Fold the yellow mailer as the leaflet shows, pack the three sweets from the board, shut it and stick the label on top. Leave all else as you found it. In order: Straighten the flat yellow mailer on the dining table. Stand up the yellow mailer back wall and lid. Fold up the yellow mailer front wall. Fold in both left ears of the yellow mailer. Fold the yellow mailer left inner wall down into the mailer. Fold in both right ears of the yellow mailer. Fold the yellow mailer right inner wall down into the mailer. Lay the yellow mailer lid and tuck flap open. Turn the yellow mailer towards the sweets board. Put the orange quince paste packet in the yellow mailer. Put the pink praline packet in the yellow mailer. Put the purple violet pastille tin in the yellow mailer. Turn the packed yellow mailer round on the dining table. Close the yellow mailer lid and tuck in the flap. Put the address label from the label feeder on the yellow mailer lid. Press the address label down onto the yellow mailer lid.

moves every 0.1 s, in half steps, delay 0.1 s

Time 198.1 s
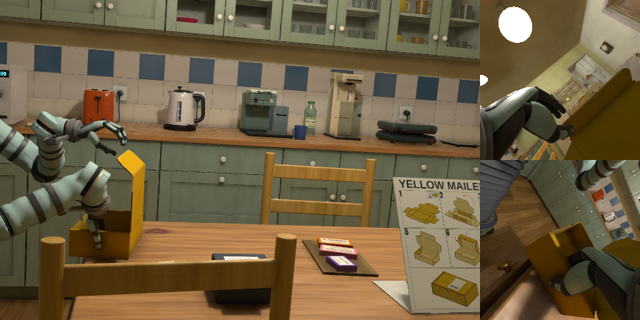C508 R424605590519598505480499598003t515533604i518549605m503547604e364586531 L422551636575565493435576500024t513479604i517442605m504442605e351580698

L483532596507498524500t500502500i500498500m500498500e454488575
L483536594509498524500t500507500i500494500m500494500e448484571
L481536592509496524500t500503500i500498500m500498500e444478568
L477538591507496524500t500507500i500494500m500494500e440474566
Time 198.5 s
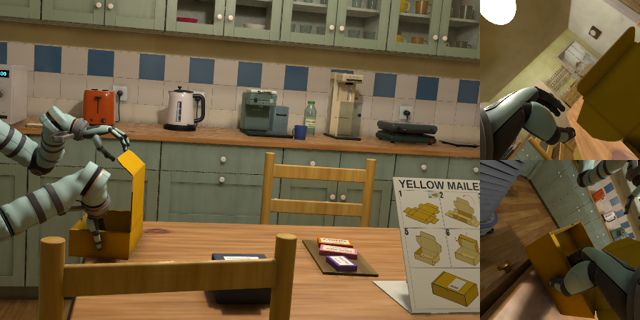C508 R424605590519598504480500598003t515533604i518549605m503547604e364586531 L418559658562578499422562503033t513483604i518438605m503437605e341577715

L476540589507496522500t500502500i500498500m500498500e436472564
L472540589509496522500t500506500i500494500m500495500
L468540587509498524500t500502500i500498500m500498500
L466538585507498524500t500506500i500494500m500494500
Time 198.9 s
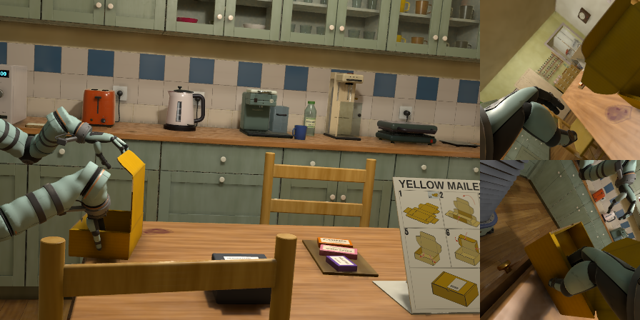C508 R424605590519598504480500598003t515533604i518549605m503547604e364586531 L411569679548588506412547504043t512488604i518433605m503433605e326570730

L464538585507496524500t500502500i500498500m500498500
L458536585509496524500t500506500i500494500m500494500
L454536583509496524500t500502500i500498500m500498500
L452536581509496524500t500506500i500495500m500494500
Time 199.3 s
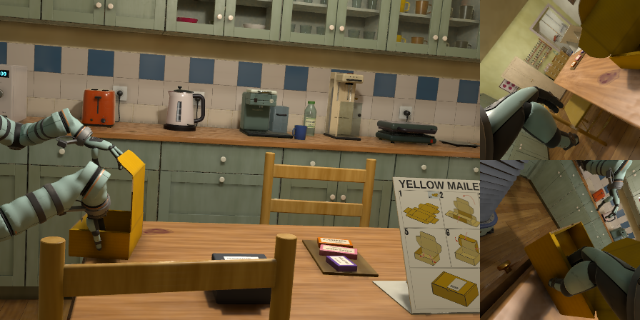C508 R424605590519598504480500598003t515533604i518549605m503547604e364586531 L402578698531594512405530505052t512493604i518428605m503428605e310560739

L452534581509498524500t500503500i500498500m500498500e442458516
R500508498 L450534581507498522500t500506500i500495500m500495500
R500502498 L450536579507496520500t500503500i500498500m500498500
R498498498 L450536577507496520500t500505500i500495500m500495500
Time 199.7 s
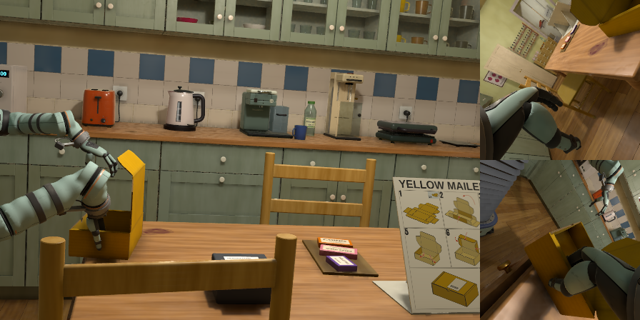C508 R424605590519598504480500598003t515533604i518549605m503547604e364585531 L391586717514597518401513505062t512498605i518424605m503423605e295550743

R498496500 L454530571507498518500
R498496500 L471516543506500512500
R498496498 L488504516
hold
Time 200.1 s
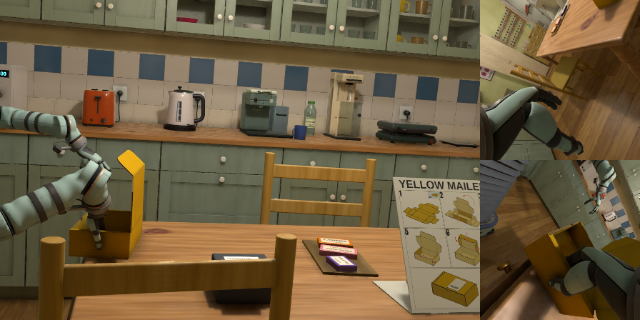C508 R424605590519598504480500598003t515533604i518549605m503548604e365585531 L382593732501598522400500504071t512503604i518419605m503419605e287546744

L496498498
hold
hold
L498496498e504518498
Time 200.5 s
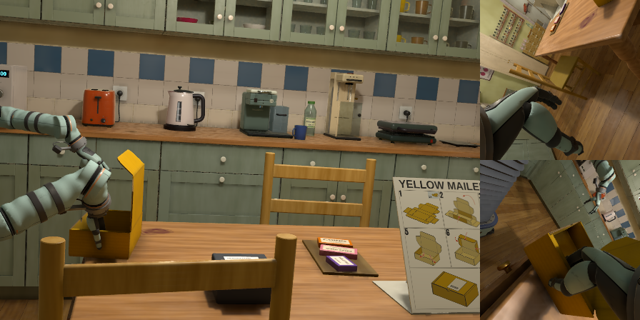C508 R424605590519598504480500598003t515533604i518549605m503548604e364585531 L381593732501597522400500504072t512503604i518419605m503419605e286546744

Le502568488
Le505616472
Le519636455
Le534636439
